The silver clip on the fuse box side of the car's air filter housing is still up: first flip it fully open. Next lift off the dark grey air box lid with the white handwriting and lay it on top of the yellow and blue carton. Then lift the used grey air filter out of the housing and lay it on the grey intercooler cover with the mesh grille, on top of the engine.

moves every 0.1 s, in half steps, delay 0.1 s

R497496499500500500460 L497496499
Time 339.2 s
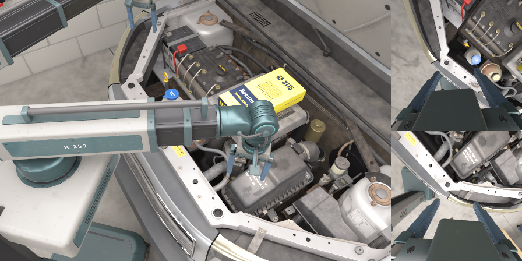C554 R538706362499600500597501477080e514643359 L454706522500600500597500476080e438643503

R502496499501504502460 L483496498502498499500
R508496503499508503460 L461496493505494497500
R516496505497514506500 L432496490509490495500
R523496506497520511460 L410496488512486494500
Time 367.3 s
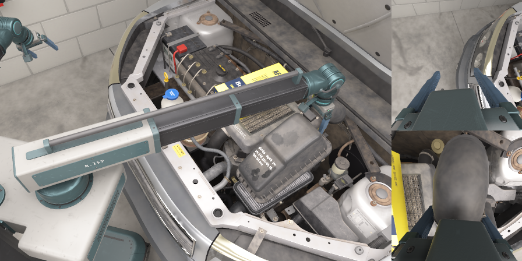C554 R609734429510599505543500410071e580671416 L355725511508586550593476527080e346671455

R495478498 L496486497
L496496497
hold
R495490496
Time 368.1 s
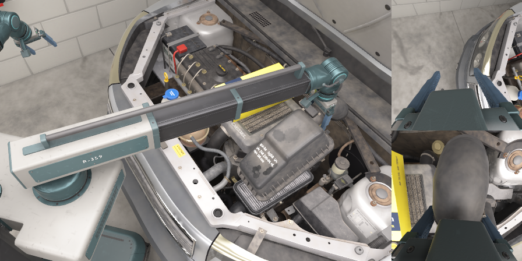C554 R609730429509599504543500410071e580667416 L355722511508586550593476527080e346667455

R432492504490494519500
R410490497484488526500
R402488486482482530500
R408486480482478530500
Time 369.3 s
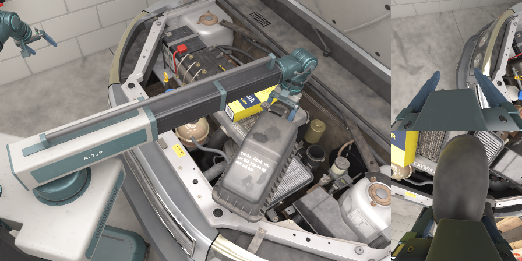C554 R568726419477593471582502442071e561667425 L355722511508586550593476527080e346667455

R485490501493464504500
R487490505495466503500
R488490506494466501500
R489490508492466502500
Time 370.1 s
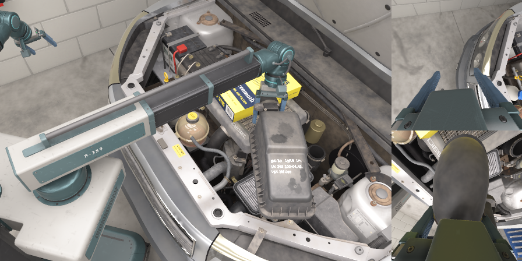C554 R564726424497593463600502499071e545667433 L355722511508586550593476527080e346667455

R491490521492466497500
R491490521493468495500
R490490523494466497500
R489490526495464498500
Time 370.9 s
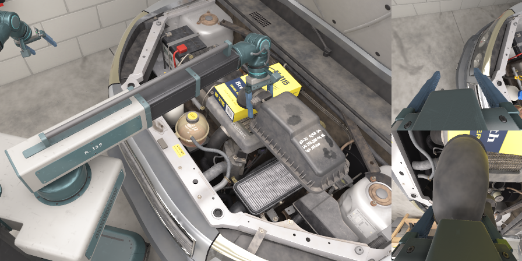C554 R561726435517593466587502549071e532667440 L355722511508586550593476527080e346667455

R486490534496466493500
R485488537495464494500
R484488538495466496500
R481490541496466493500
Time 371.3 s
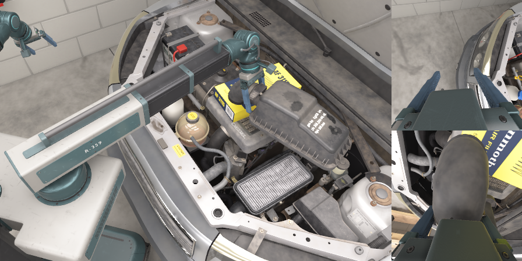C554 R558726443525593472570503572071e524667443 L355722511508586550593476527080e346667455

R480490540498466492500
R477488542496466493500
R476490544497466495500
R475490547499464494500
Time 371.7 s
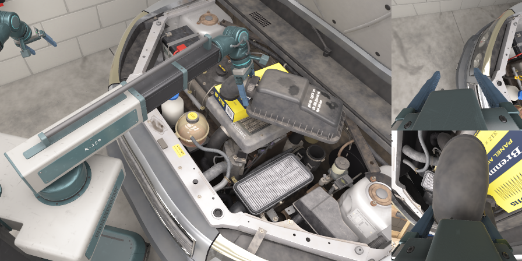C554 R554726453532593480547503588071e517667447 L355722511508586550593476527080e346667455

R474490545499464494500
R472488546498466492500
R469488548499466494500
R466488547499466494500
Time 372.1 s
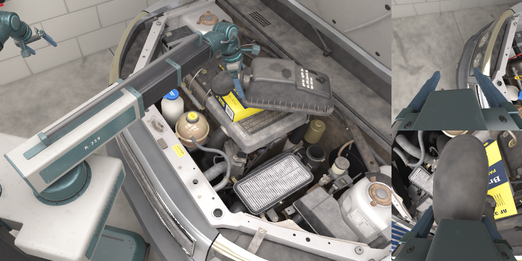C554 R548726464536593490520503598071e510667451 L355722511508586550593476527080e346667455

R464488548501466493500
R464488548501466493500
R465488545502468495500
R471488535502476495500
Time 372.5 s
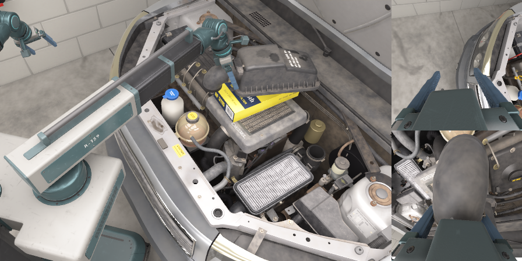C554 R541726475537593499492504600071e503667455 L355722511508586550593476527080e346667455

R480488522503486494500
R489488508503494494500
hold
R499488498505500493500
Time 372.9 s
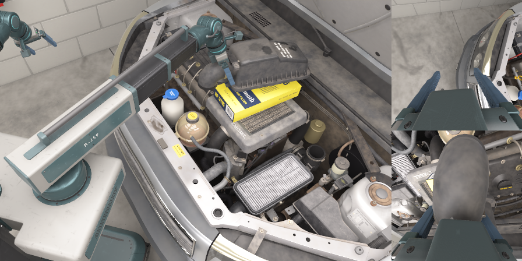C554 R537726479536593503482504598071e499667457 L355722511508586550593476527080e346667455

R499488498509500491500
R499488498
R499488498505500493500
R499490498505498493500
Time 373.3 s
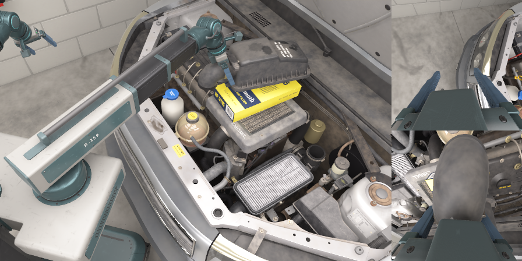C554 R537726479537593505482502598071e499667456 L355722511508586550593476527080e346667455

hold
hold
R499492498504502491500 L496502497
R499506498e495516498 L497514499e501516502
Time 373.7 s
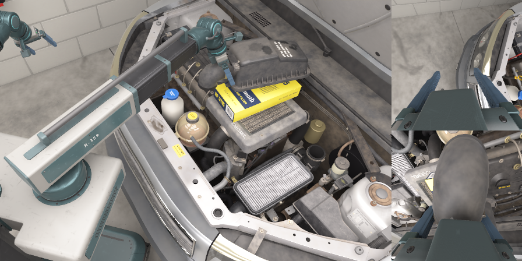C554 R537726479537593506482501598071e499668455 L355722511508586550593476527080e346668455

R499522498e497532499 L497530499e501532502
R499534498e500542500 L499540498e501542502
R499534498e498542501 L498540496e500542500
R497522499e497532499 L498530496e500532500
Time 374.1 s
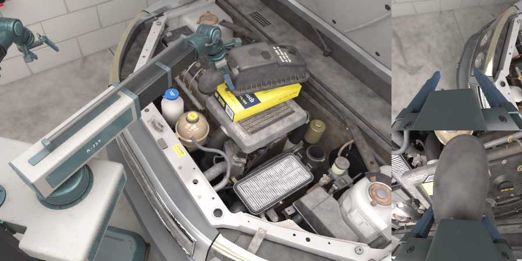C554 R537733479537593507482500598071e499674455 L355729511508586550593476527080e346674455

R497504499 L496512497
hold
hold
hold
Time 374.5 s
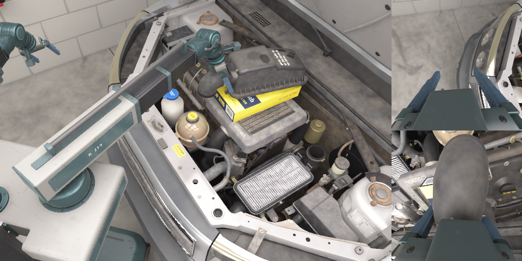C554 R537736479537593506482500598071e499678455 L355732511508586550593476527080e346678455

hold
R496494497504500498500
R494500497503498505500
R491504496501500511500
R489504497498500514500
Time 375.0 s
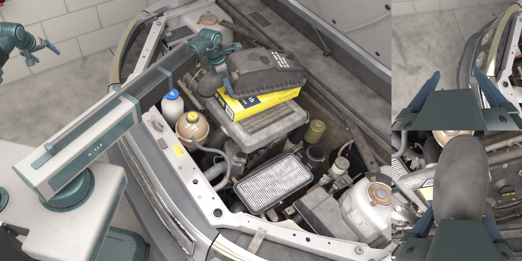C554 R537737479533594506481500598071e501678455 L355732511508586550593476527080e346678455

R485504497499500519500
R484506495497500524500
R486504494495500525500
R486500494493500526500
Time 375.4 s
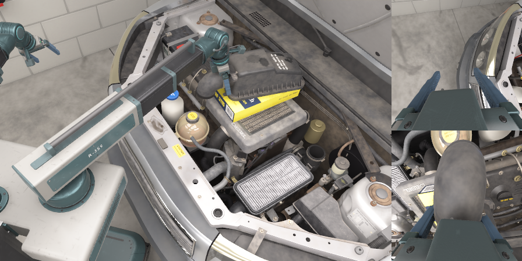C554 R534740479520598506481498598071e506678456 L355732511508586550593476527080e346678455

R488496495493500522500
R491498496491502523510
R494498497490502516500
hold
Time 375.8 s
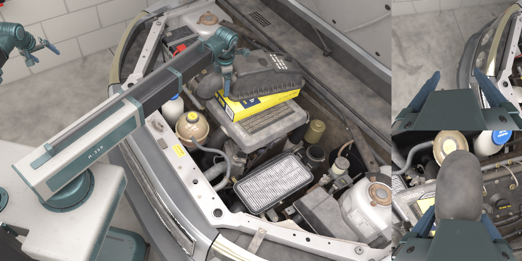C554 R532741478503600503480497598071e514678458 L355732511508586550593476527080e346678455

hold
hold
hold
hold
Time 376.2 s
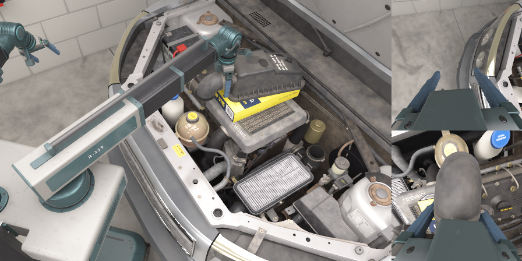C554 R532741478500600501481499598080e515678459 L355732511508587550593476527080e346678455

hold
hold
L499496498
R498488496e502492499 L499490498e500492500
R498474496e502478499 L499476498e500478500
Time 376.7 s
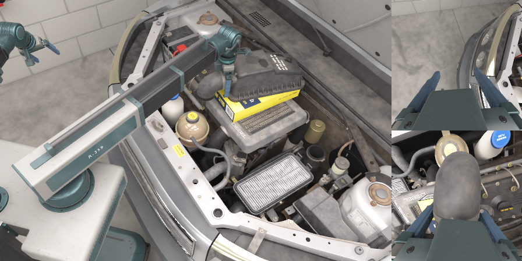C554 R532741478500600500481500598080e515678459 L355732511508586550593476527080e346678455

R499458498e502464499 L498460496e499464498
R499446498e502456499 L498448496e500456496
R499438498e502454499 L499438498e498454492
R499440498e502456499 L499442498e499456494
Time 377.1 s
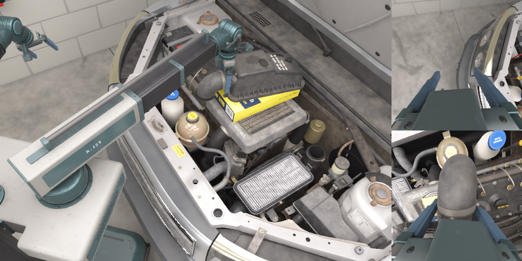C554 R532734478500600500481500598080e515671459 L355725511508586550593476527080e346671455

R499440498e500456500 L499444498e499456498
R499440498e500456500 L499446498e500456500
R499440498e500456500 L498446496e499456498
R498440496e499456498 L496446497e499456498
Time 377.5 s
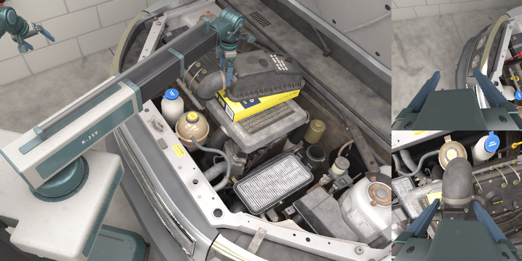C554 R532724478500600500481500598080e515661459 L355714511508586551593476526080e346661454

R498442496e499456498 L496448497e498456501
R499452498e500456500 L499458498e502456508
R497468499e500472500 L499474498e502472508
hold
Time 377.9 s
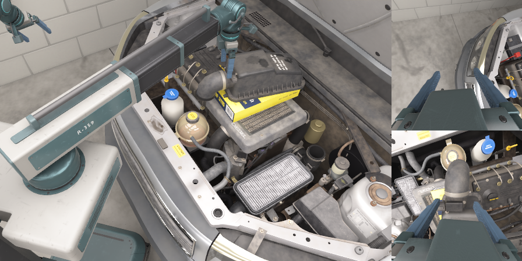C554 R532714478500600500481500598080e516651459 L355705511508586550593476527080e346651455

hold
hold
hold
R501496472502508499500
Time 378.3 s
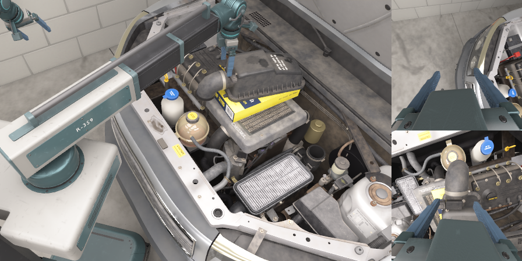C554 R532713478500600500481500598080e515650459 L355704511508587550593476527080e346650456

R504496446502516499500
R506496420502526499500
R509496405502532499464
R508496399502536499500
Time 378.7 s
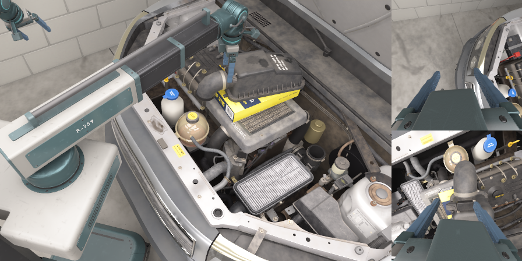C554 R533713468501600501493499600080e515650450 L355704511508587550593476527080e346650455

R508496399502536499500
R508496399502534499500
R508496399502534499500
R509496401502536499500
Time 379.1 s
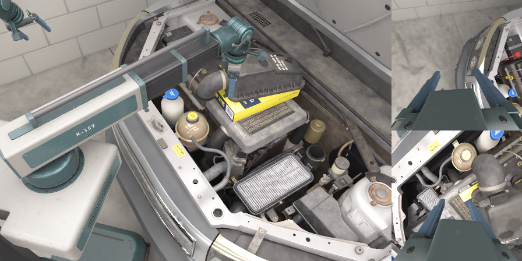C554 R535713447501600502519497598049e515650429 L355704511508587550593476527080e346650456

R511496400502536499500
R509496401502534499500
R510498402502534499500
R510496402502536499500
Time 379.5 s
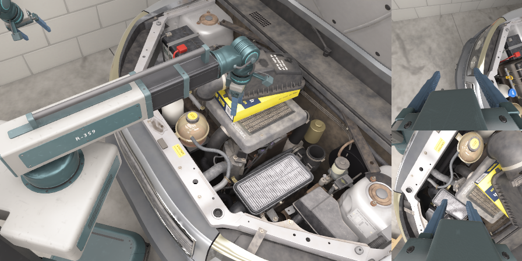C554 R538713425503600504544495589044e515650410 L355704511508587550593476527080e346650456

R510496402501536497500
R509496405499534498500
R510496407500534500500
R512496406502536499500
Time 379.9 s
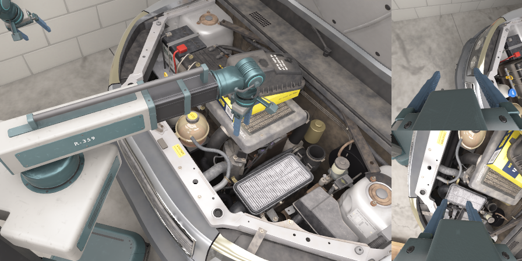C554 R540713404505600504567494574044e515650392 L355704511508586550593476527080e346650455

R513496408502534499500
R509496423500528500500
R507496444500520500500
R502496470499512498500
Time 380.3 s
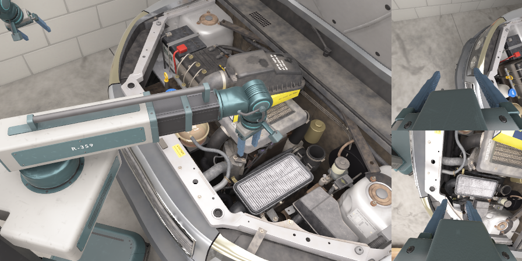C554 R543713386506600504583493556044e516650377 L355704511508586550593476527080e346650455

R499496489
hold
hold
R499496503
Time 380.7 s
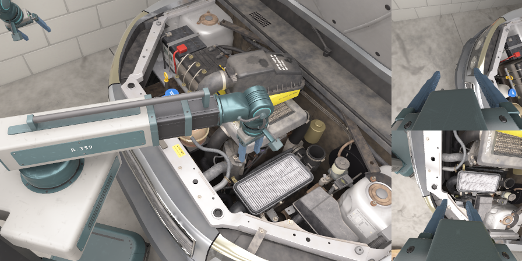C554 R544713382507600504585492551044e515650374 L355704511508586550593476527080e346650455

R500496504
R501496502499500503500
R500496500
R499496498500500500500
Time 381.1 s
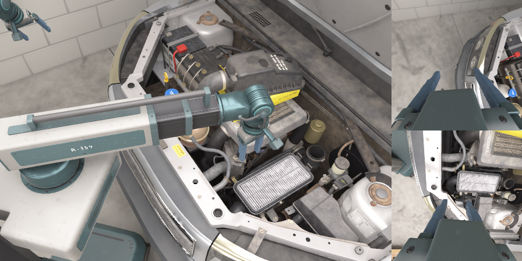C554 R544713383506600503586493551044e516650374 L355704511508586550593476527080e346650455

R497496499
hold
R498500501 L499502498
R497506499e500510500 L499508498e500510500
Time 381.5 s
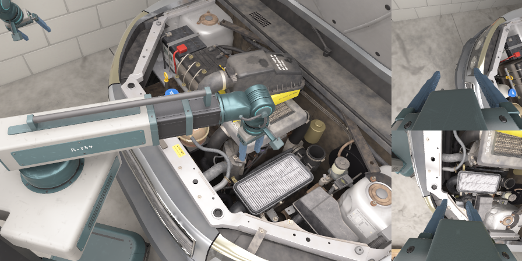C554 R544713383506600503586493551044e516650374 L355704511508586550593476527080e346650455

R499516498e500518500 L497516499e500518500
R499522498e500526500 L497524499e500526500
R497530499e500532500 L499530498e500532500
R497536499e500538500 L499536498e501538502
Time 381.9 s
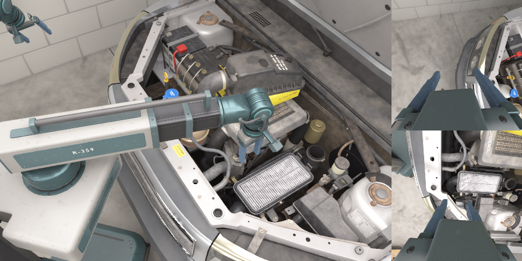C554 R544716383506600503586493551044e516653374 L355708511508586550593476527080e346653455

R497542499e500542500 L497544499e500542504
R499550498e503544501 L498550501e501544506
R499556498e503544501 L498556501e501544511
R500554500e503544501 L499554498e501544506
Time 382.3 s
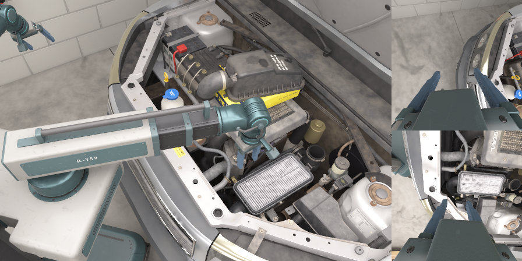C554 R544726383506600503586494551044e517665374 L355718511507587549593477527080e346665456

R498554501e501544502 L499552498e501544502
R497554499e500544500 L499550498e500544500
R499556498e500544500 L497552499e501544502
R499554498e500544500 L497550499e501544502
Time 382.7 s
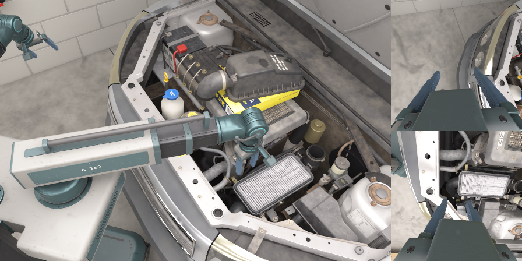C554 R544735383505600503586494551044e517673375 L355727511507587548593477527080e346673457

R497554499e500544500 L497550499e500544500
R497554499e500544500 L499550498e500544500
R499554498e500544500 L499552498e501544502
R499556498e500544500 L499552498e501544502
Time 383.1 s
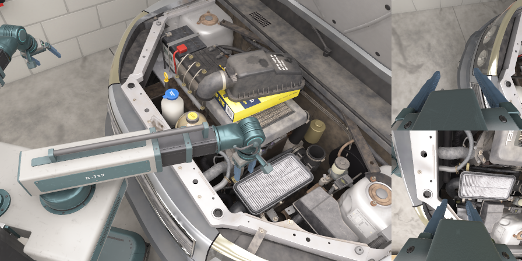C554 R544745383505600503586494551044e516682375 L355737511507587548593477527080e346682456

R499556498e500544500 L497552499e499544503
R497556499e500544500 L497552499e499544503
R497554499e500544500 L499550498e500544500
R498554501e500544500 L499550498e500544500
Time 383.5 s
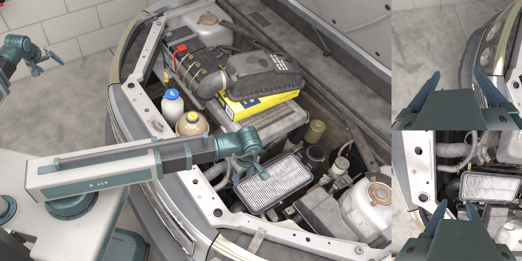C554 R544756382505600503586494551044e516695375 L355749511507587548593477527080e346695456

R500554500e501544502 L499550498e501544502
R499554498e500544500 L498550501e499544503
R499554498e500544500 L498550501e499544503
R497552499e500544500 L497550499e501544502
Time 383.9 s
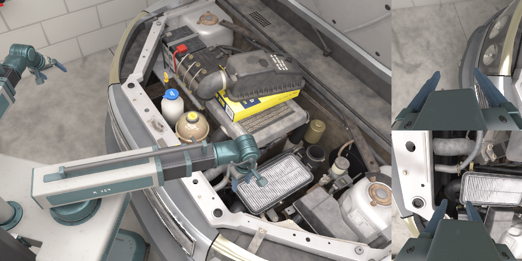C554 R544765383505600503586494551044e517703375 L355757511507587548593477527080e346703456

R497556499e500544500 L499552498e501544502
R499554498e500544500 L499550498e501544502
R500554500e500544500 L499552498e501544502
R500554500e500544500 L499550498e501544502
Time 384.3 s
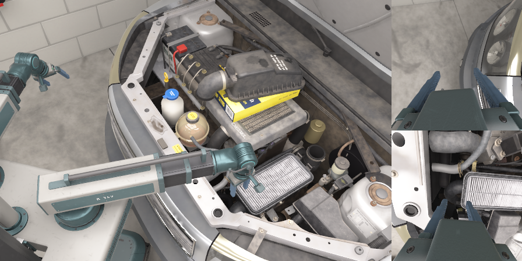C554 R544775383505600503586494551044e517713375 L355767511507587548593477527080e346713456

R497552499e500544500 L497550499e501544502
R497554499e500544500 L497550499e499544503
R499554498e500544500 L498550501e499544503
R499554498e500544500 L500550500e501544502
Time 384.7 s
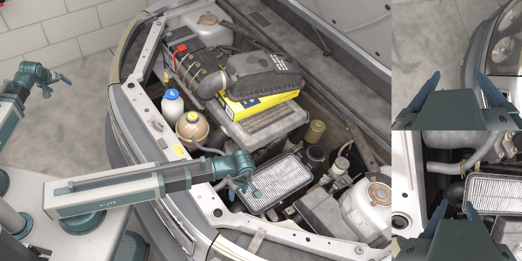C554 R544786383505600503586494551044e517725375 L355778511507587548593477527080e346725456

R499552498e500544500 L499548498e500544500
R498548501e500544500 L499544498e501544497
R498540501e498544501 L499538498e499544494
R497530499e497532499 L499528498e500532496
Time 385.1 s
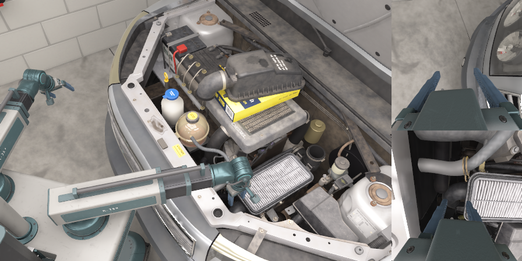C554 R544795383506600503586494551044e516733375 L355787511507587549593477527080e346733456

R499518498e500520500 L497518499e500520500
R499508498e500510500 L498508501e501510502
hold
hold
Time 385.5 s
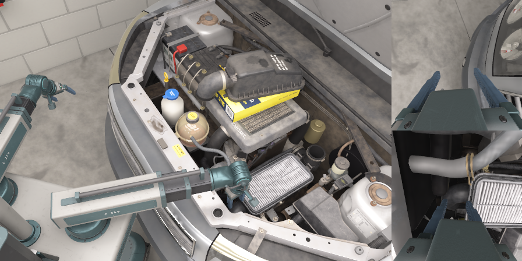C554 R544800383506600503586493551044e516738374 L355792511508586550593476527080e346738455

L499498498
hold
R500500500 L499500498
R500502500 L497504499
R497504499 L498506501
R497504499 L500506500
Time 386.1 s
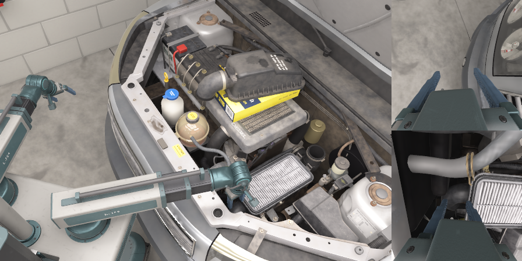C554 R544801383506600503586493551044e516738375 L355793511508586550593476527080e346738455

R499506498 L499506498
R500506500 L499506498
R499498498 L499498498
hold
